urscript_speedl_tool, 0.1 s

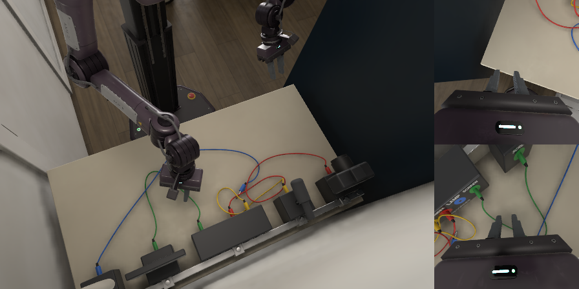R -42 883 188, -5 94 -34, -99 0 13, 21. L 279 870 632, 32 86 -39, -78 0 -63, 30. Base. Camera 975, 7 92 37, 100 -8 0

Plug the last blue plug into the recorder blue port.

speedl(in_tool([-0.152, -0.166, -0.042, -0.15, -0.02, 0.41]), a=5) # right
rq_move(205) # right
speedl(in_tool([0.000, -0.003, 0.001, 0.00, 0.00, 0.00]), a=5) # left
rq_move(185) # left
set_base([0.000, 0.000, 0.00])
